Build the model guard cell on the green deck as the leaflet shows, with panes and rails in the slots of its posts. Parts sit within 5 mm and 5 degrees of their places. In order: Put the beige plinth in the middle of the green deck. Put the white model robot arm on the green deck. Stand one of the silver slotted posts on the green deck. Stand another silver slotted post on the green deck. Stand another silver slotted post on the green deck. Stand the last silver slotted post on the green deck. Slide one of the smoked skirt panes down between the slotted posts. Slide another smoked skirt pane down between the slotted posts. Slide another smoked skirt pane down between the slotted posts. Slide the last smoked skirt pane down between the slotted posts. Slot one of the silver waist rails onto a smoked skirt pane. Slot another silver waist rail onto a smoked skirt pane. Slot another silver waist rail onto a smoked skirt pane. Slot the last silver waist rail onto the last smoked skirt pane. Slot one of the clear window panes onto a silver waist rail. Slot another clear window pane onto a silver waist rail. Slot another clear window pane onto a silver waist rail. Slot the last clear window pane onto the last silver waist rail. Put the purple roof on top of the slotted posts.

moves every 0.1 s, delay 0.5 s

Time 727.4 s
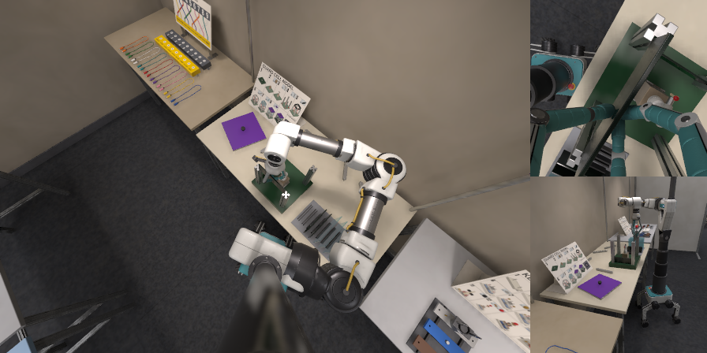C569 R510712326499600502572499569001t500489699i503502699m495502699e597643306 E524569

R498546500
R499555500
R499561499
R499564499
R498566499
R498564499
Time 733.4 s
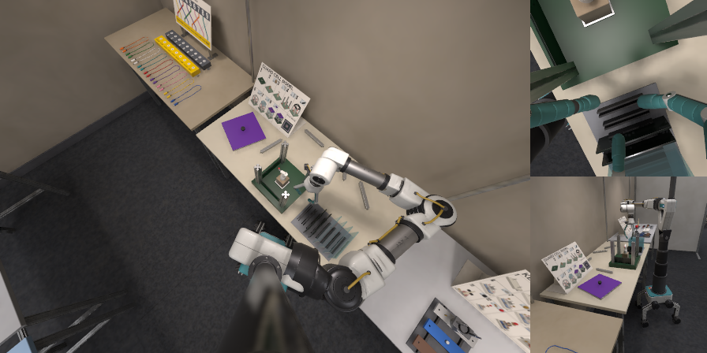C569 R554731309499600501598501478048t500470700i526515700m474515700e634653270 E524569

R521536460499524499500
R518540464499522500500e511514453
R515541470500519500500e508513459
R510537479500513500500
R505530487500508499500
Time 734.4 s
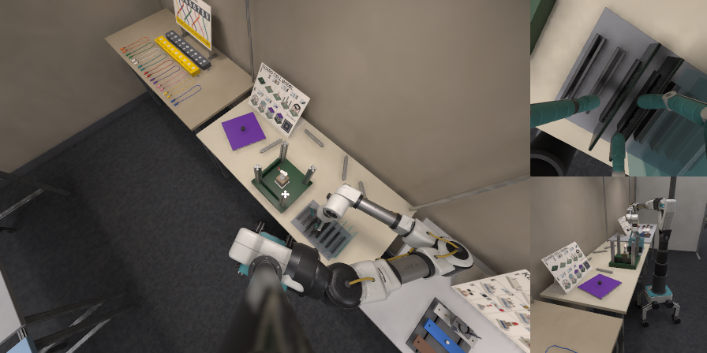C569 R570759285500600500569500428048t500470700i526515700m474515700e643665241 E524569

R498507500t500506500i495497500m504497500
R499515500
R499523500t500506500i495497500m505498500
R499526500t500506500i495497500m505498500
R499524500t500506500i495497500m505498500
R498520499t500506500i495497500m504497500
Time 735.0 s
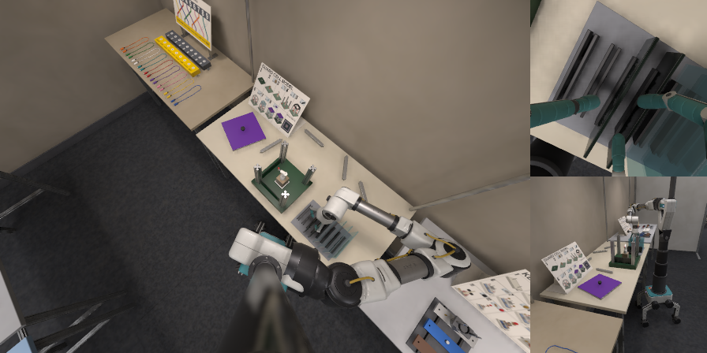C569 R570761284500600500568500427046t500471700i525515700m475514700e643666240 E524569

Rt500506500i495497500m504497500
R498506499t500506500i495497500m504497500
Rt500506500i495497500m504498500
Rt500506500i495497500m504498500
Rt500506500i495497500m504498500
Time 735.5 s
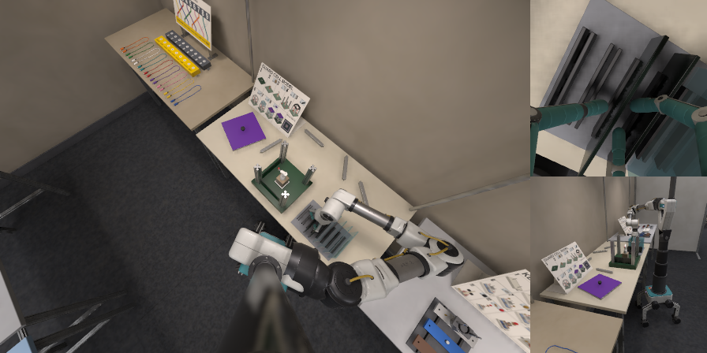C569 R571771284500600500568500427026t500482700i517510700m482510699e642670241 E524569

Rt500506500i495497500m504498500
Rt500500499i495496499m504497500
Rt500500499i494496499m500499500
R499499499t500503499i497497499m501499500
Rt500510497i493495496m507496497
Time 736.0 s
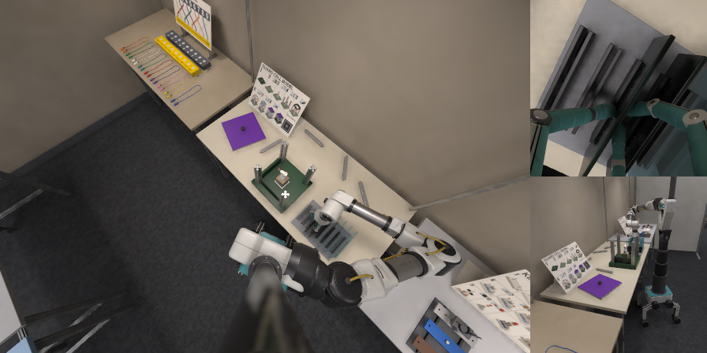C569 R570773284500600500568500427010t500490700i510506700m488507700e642671242 E524569

Rt500515495i488491493m514492494
Rt500517494i483488491m517489492
Rt500517494
Rt500516494m513491494
hold
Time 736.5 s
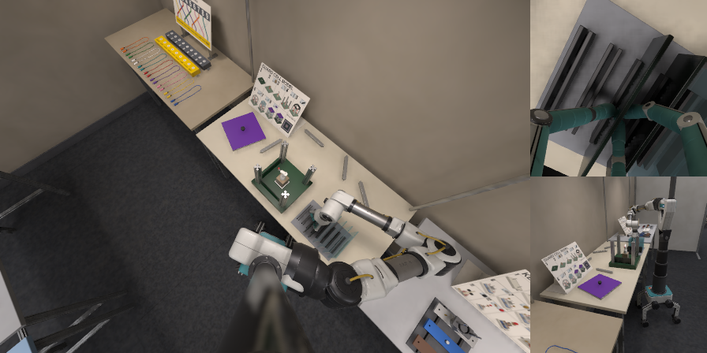C569 R571773284500600500568500427004t500491700i505505699m493505699e642671241 E524569

Rm512490494
R499495499
R499488500
R499481500
R499477500
R498471500e505484494
R498464501i486488493e504482495
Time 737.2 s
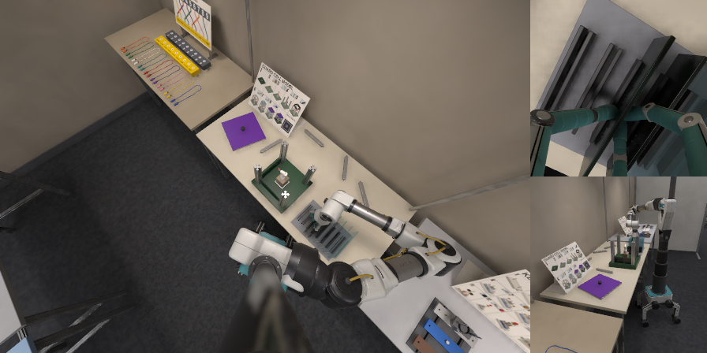C569 R571772284500600500568500427001t500492700i504505699m495505698e642671241 E524569

R495454504e504478499
R492445508e503478503
R488439514e500476513
R484436520e498474522
R481437525e495473530
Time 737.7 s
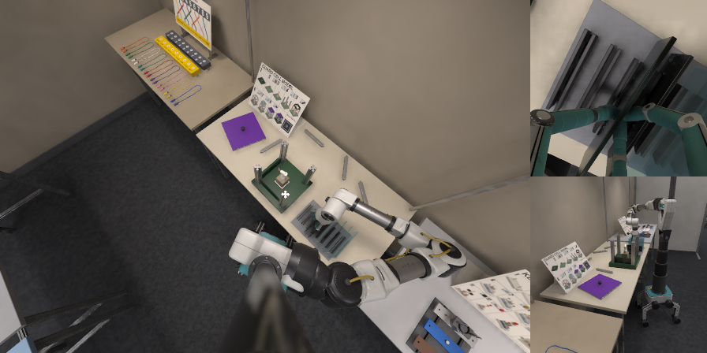C569 R571762285500600500568500427001t500492700i504505699m494505698e643667241 E524569

R478439528t500516494i487487493m512489494
R476441531
R475442533
R474444535
R473444535
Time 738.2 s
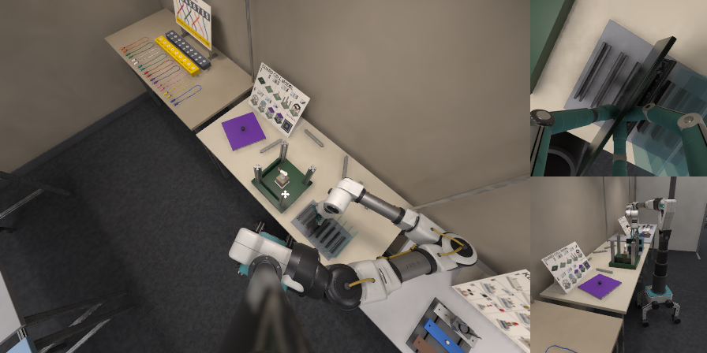C569 R566740290500600500568500427001t500492700i504505699m494505698e642657248 E524569

R472445536501500500500
R472446536e476469536
R470449538
R469454542
R470472539i488486493m511489494
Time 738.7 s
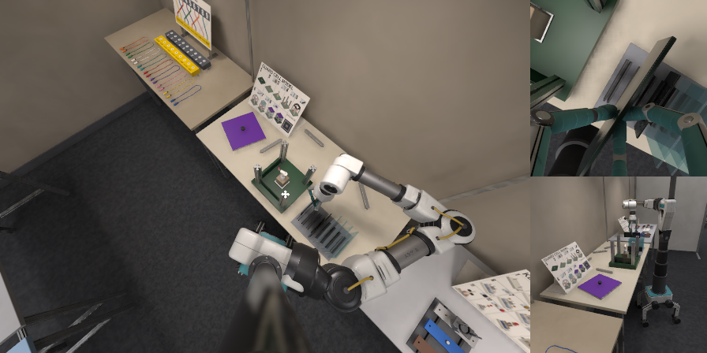C569 R557715305500600500568499427001t500492700i504505699m494505698e636647265 E524569

R476499532
R483519520
R491527510
R496522504
hold
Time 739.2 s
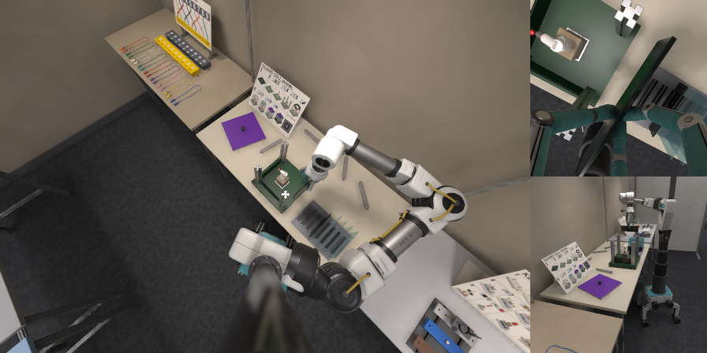C569 R547699319501600500568500427001t500492700i504505699m494505698e625636281 E524569

hold
hold
hold
hold
R498501499502500500500
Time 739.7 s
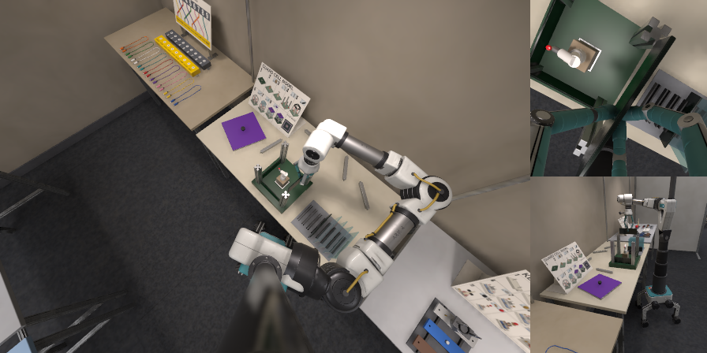C569 R543707324500600500568500427001t500492700i504504699m494504698e622640286 E524569

R498502499503499501500
R498503498503498502500
R498503499503497502500
R498503499t500517493i488485493m510490495
R498504499
R498505499
R498506499
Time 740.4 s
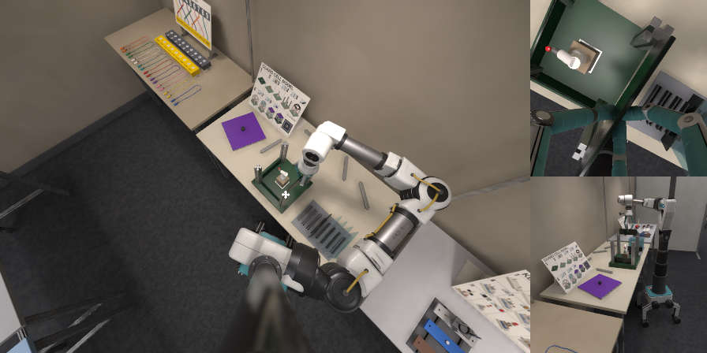C569 R543708324500600502569502427001t500492700i504504699m494504698e623641285 E524569

R498507500
R498507500
hold
hold
hold
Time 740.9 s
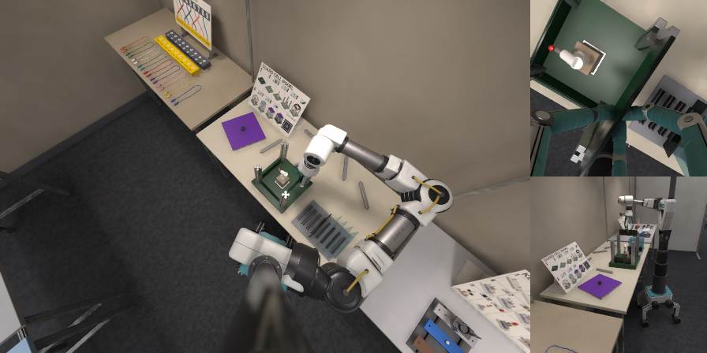C569 R543710324498600504570504429001t500492699i504504699m494504698e624642284 E524569

hold
R499508499
R499519500
R499534500
R499546500499500500500
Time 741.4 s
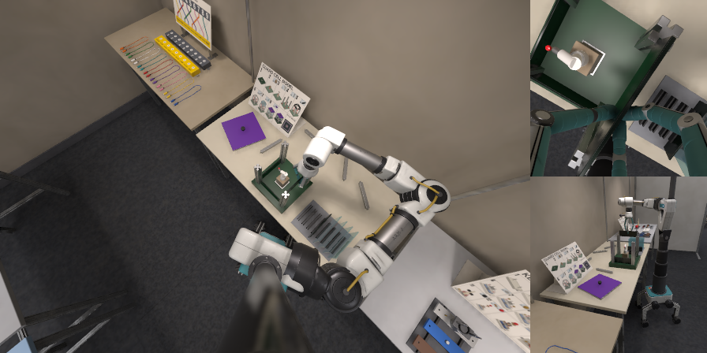C569 R543712324498600504570504429001t500492699i504504699m494504698e624643284 E524569

R499555499e502529498
R498561499i489485493m509490495e501532498
R499564499e501532497
R499566499e500533497
R499564499501500500500
R498560499
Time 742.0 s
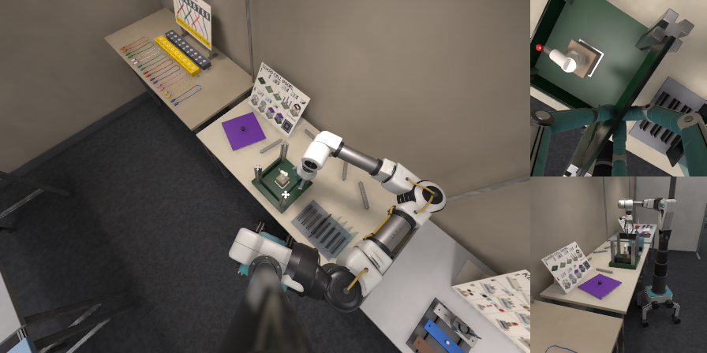C569 R543723325498600504570504429001t500492699i504504699m494504698e624651285 E524569

R498551499
R498542499
R499531500
R499522500
R499512499
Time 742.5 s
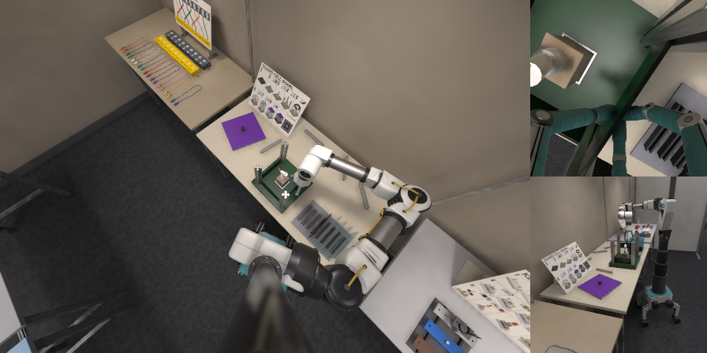C569 R543751325498600503570504429001t500492699i504504699m494504698e623663284 E524569

Rt500518493i489484493m508490496
hold
R499501499
hold
hold
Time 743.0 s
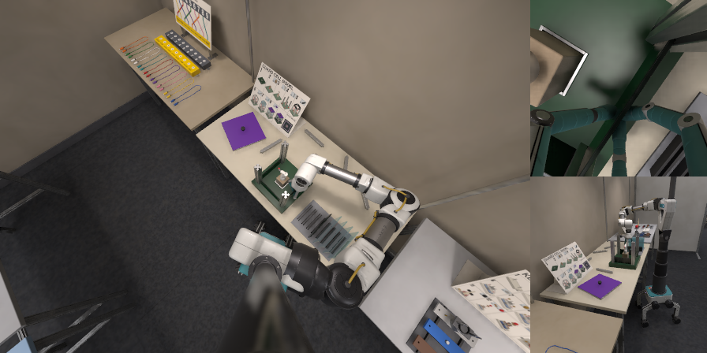C569 R543764325498600504570504429001t500492699i504504699m494504698e621671284 E524569

R499500500t500509497i495492497m504495498
R499499500t500500501i500500501m500500501
R499496500t500499500i501500500m499500500
R499491499t500499500i502501500m499501500
R498484499t500498499m498501499
R498478499t500498499i503501499m497501499
R498477500t500492499i509504500m492504500
R499480500t500491500i511504500m491504501
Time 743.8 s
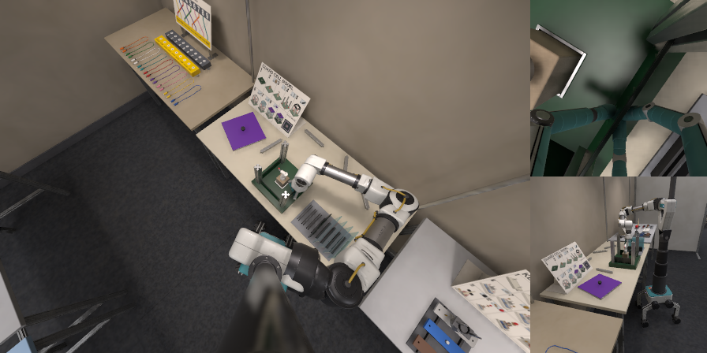C569 R543764325498600504570504429005t500490700i505506699m493505699e621671284 E524569

R499486500i509503501
hold
hold
hold
hold
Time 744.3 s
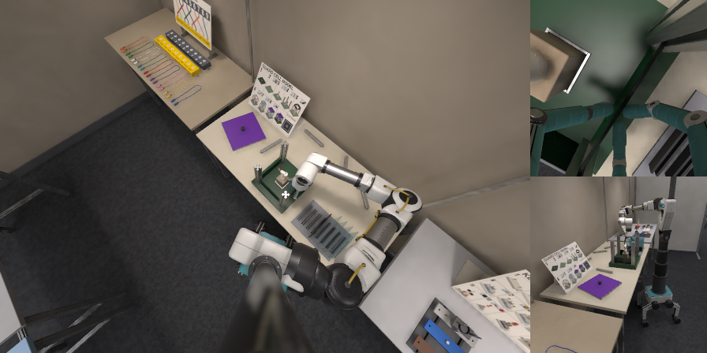C569 R543757325498600504570504429021t500482699i513509699m486509699e622667284 E524569

R499489498t500503500i498499500m501499500
R501478495t500503499i496497499m503498499
R509470484499500499500t500508498i490494497m509494497
R519469471497500498500t500501500i499499500m500500501e519479479
R529476457495501496500t500504499i496498499m504498499e526482469
R536485448495501495500t500497501i505503502m496502502e529484461
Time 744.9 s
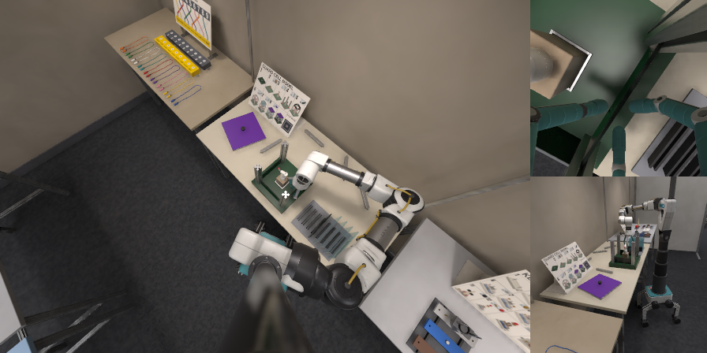C569 R543755325498600504570504429027t500480699i517510699m483510699e623666284 E524569

R539494443494501495500
R540499441494501495500
R540503441494501495500
R540506441494501495500
R539510441494501495500
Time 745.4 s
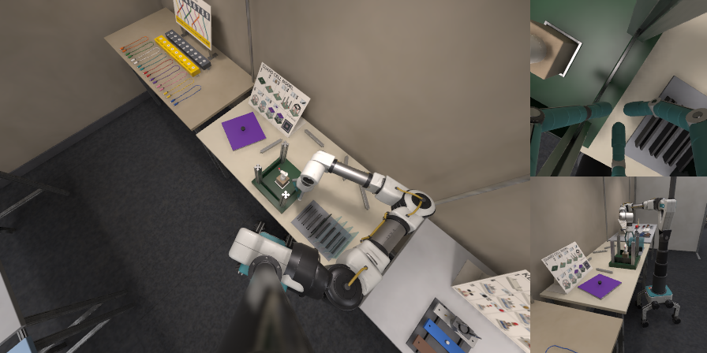C569 R551745313501600501570500428015t500486698i511506698m488507698e630659276 E524569

R537515444494501495500
R530525455495501496500e513505453
R520534469e506509469
R509536484498500498500
R503531493
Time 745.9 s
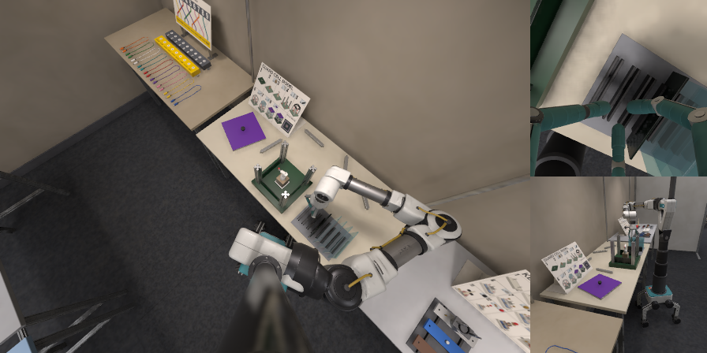C569 R568747290507600494569491428021t500483699i515509700m485508699e640658255 E524569

R499520498
hold
hold
hold
hold
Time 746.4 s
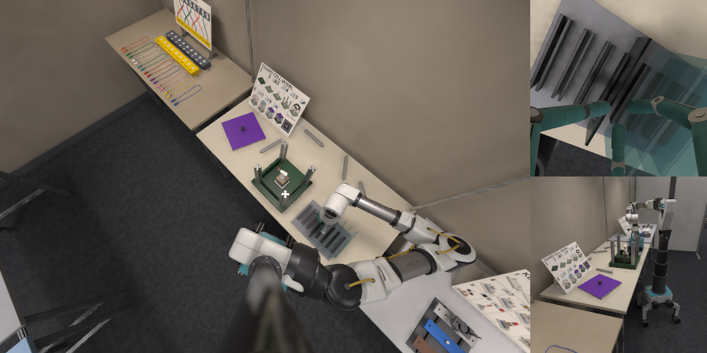C569 R576759278510599489568485428022t500483699i515509700m485508699e643662245 E524569

R499507500
R499515500
R499524500
R499527499
R499525499
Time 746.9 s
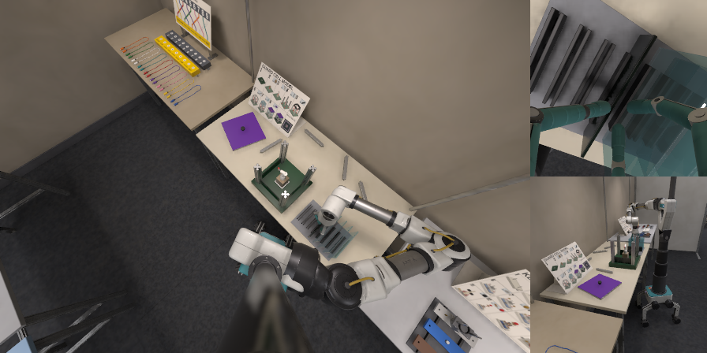C569 R577761278511599489568484428022t500483699i515509700m485508699e642663246 E524569

R498520499
R499513500
hold
hold
hold
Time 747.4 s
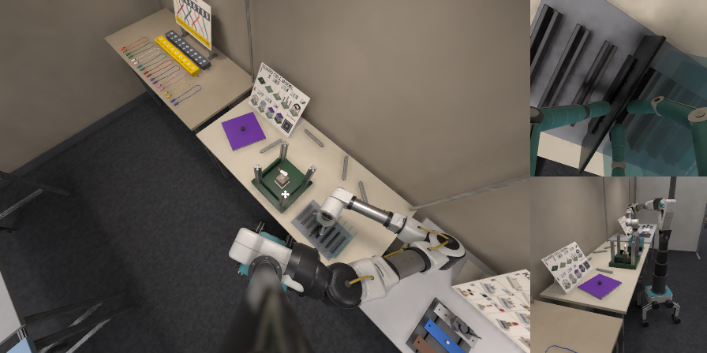C569 R577770278511599489568484428022t500483699i515509700m485508699e642667246 E524569

R498499499
hold
Rt500504500i496497500m504498500
hold
Rt500504500i495497500m504498500
Rt500504500i495498500m504498500
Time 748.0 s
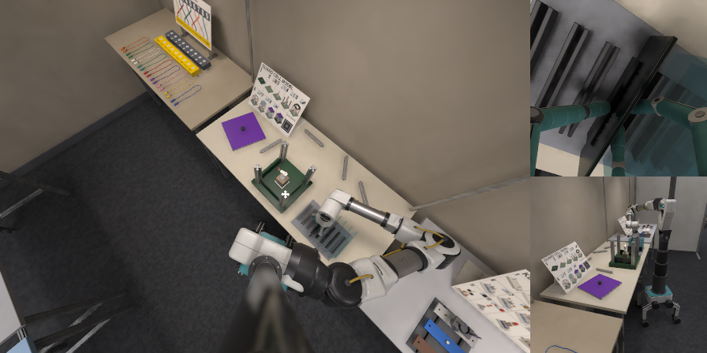C569 R577773278511599489568485428022t500483699i515509700m485508699e641669247 E524569

Rt500504500i495498500m504498500
Rt500504500i495497500m504498500
Rt500499500i495497500m504497500
Ri495496500m505497500
Rm505497500
Rt500504499i495497498m504498498
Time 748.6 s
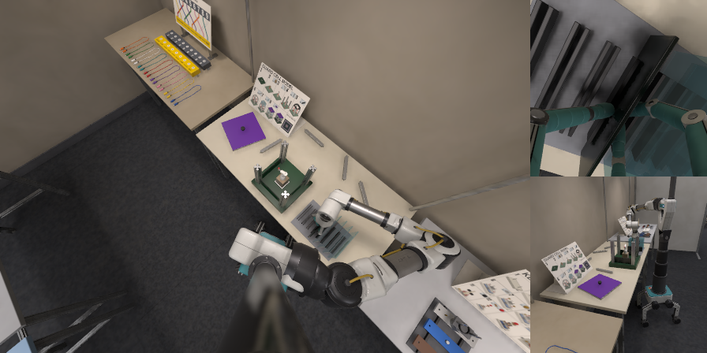C569 R577773278511599489568485428008t500489699i508505700m491505700e641669247 E524569

Rt500510497i489494494m510494495
Rt500514495i483490491m516491492
Rt500515495i482489491m517490492
Rt500514495m517490492
hold
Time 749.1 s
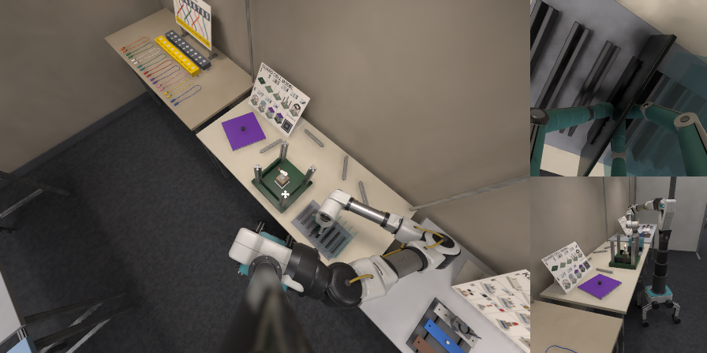C569 R577773278511599489568485428004t500487700i505503701m495503700e641669247 E524569

hold
R499491500
R499484500
R499476500
R499472499
R499463500e505479492
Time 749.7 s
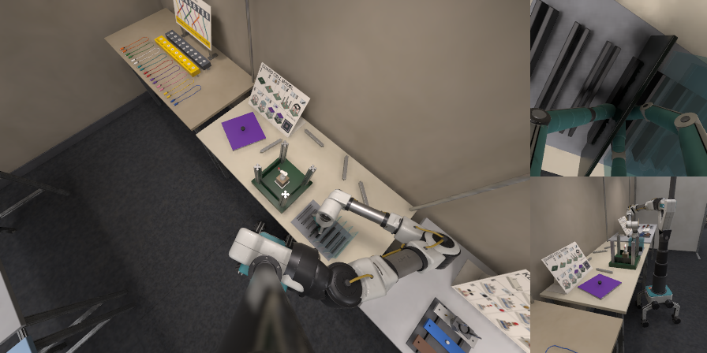C569 R577773278511599489568485428001t500490699i504503700m495503699e641669247 E524569

R498454501499501500500
R495444509500505500500
R490440519501510500500
R486441531502516499500
R482446539502521499500
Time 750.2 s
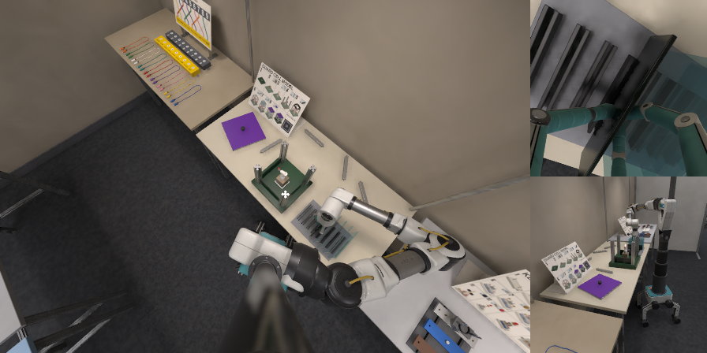C569 R577765278511599489568485428001t500490699i504503700m495503699e642665245 E524569

R480452544502524500500
R479456546502525500500e490481533
R480460546502526500500
R480463546502526500500
R480464546502526500500
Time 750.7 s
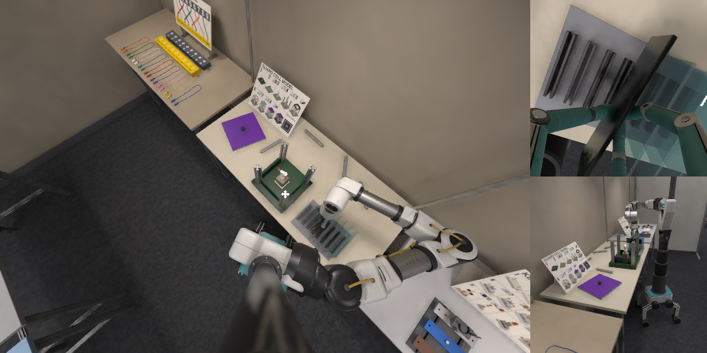C569 R574743286509599489556486419001t500490699i504503700m495503699e642656251 E524569

R480465546502525500500
R479465546502525500500
R479465546502525500500
R479465546501526500500
R480465547501526500500
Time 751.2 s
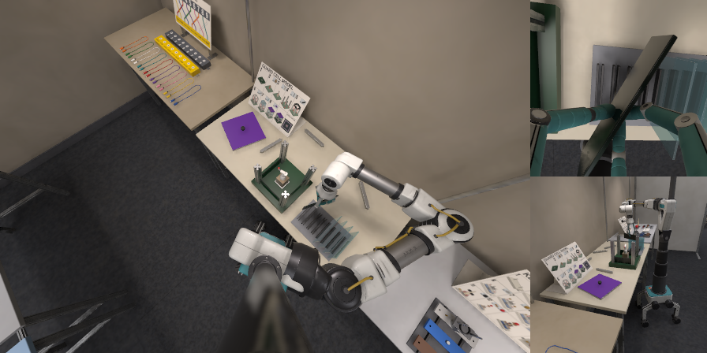C569 R565725306505599489521488403001t500490699i504503700m495503699e636648265 E524569

R480465547501526501500
R480466546501525501500
R480466546501525500500
R479467546501525500500
R479469546501526500500
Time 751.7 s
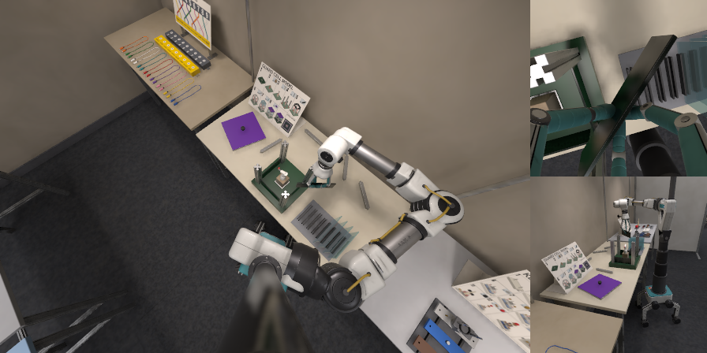C569 R558713323501599489489490401001t500490699i504503700m495503699e628642278 E524569

R479473546501526500500
R480480546500526500500
R481490544500525500500
R483508538500521501500
R486525530500516500500e484511515
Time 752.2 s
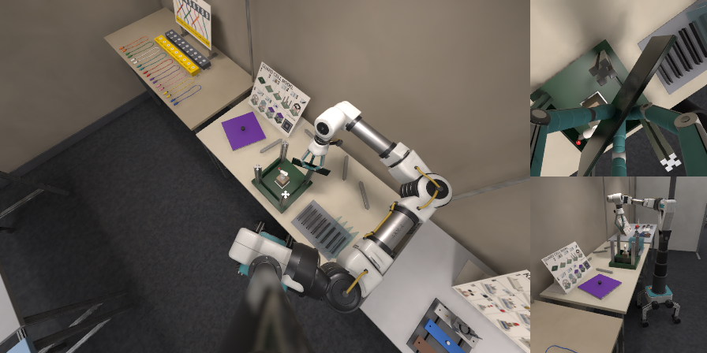C569 R551700341497599490456490411001t500490699i504503700m495503699e618636289 E524569

R491532518500510500500e492514509
R495529509
R498519502
hold
R499502499501500500500
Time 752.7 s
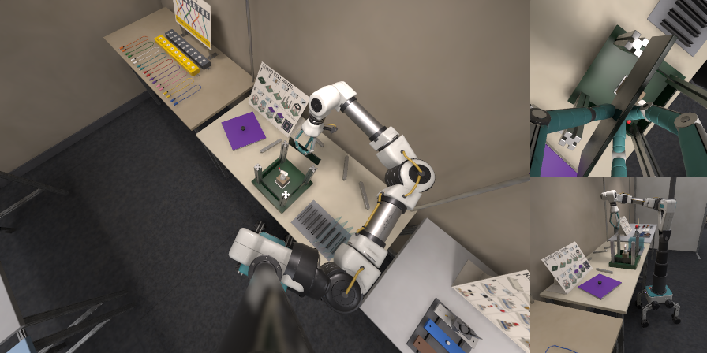C569 R544700359493599491429489430001t500490699i504503700m495503699e607635298 E524569

hold
hold
hold
R498503500
R498506501500499500500
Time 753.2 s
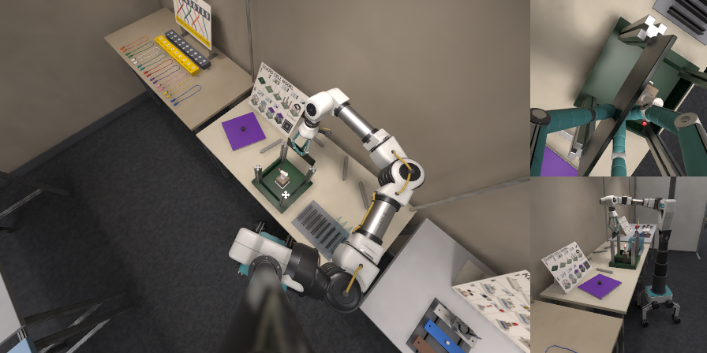C569 R543707360493599491427489432001t500490699i504503700m495503699e606639299 E524569

R498507501
R498505500
R498505500
R498506499
R498507499
R499507499
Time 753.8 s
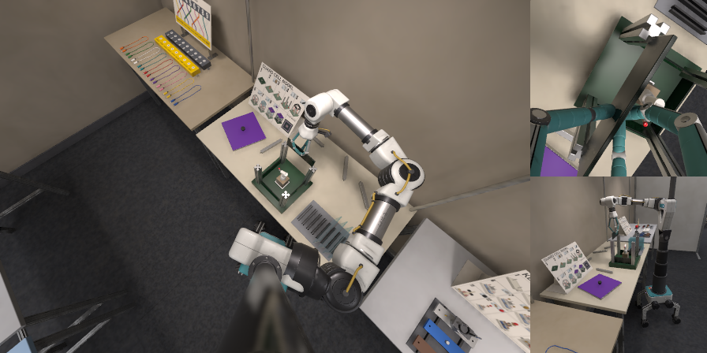C569 R543709361493599491428489432001t500490699i504503700m495503699e606640299 E524569

hold
R499502499
hold
hold
hold
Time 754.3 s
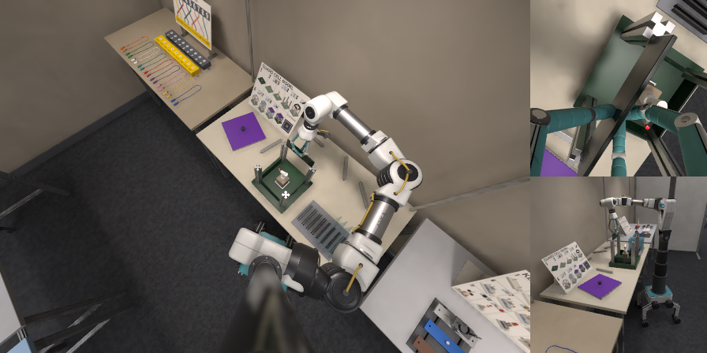C569 R543712361493599491428489432001t500490699i504503700m495503699e606641300 E524569

R498508499
R498519499501500499500
R498534499
R498545499
R498555499
R498561499
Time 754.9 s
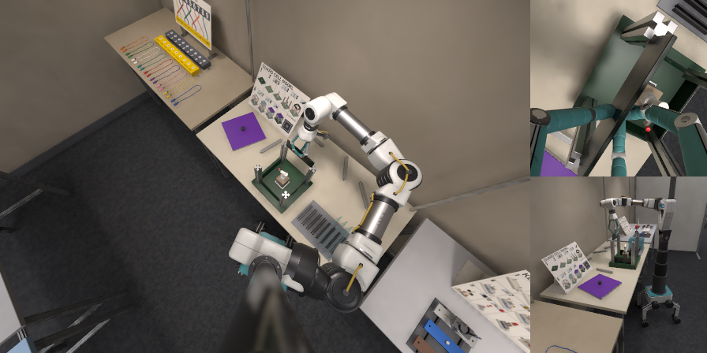C569 R543713361493599491428489432001t500490699i504503700m495503699e607642300 E524569

R499564499
R499565499
R499564499
R498560499
R498551499
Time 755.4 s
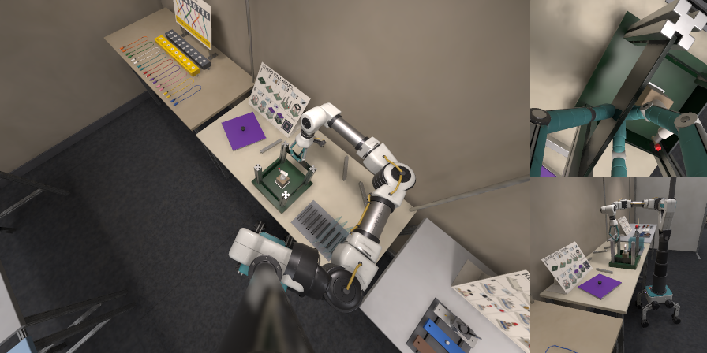C569 R543733361494599492428490432001t500490699i504503700m495503699e606651300 E524569

R499542499
R499531499
R499522499
hold
hold
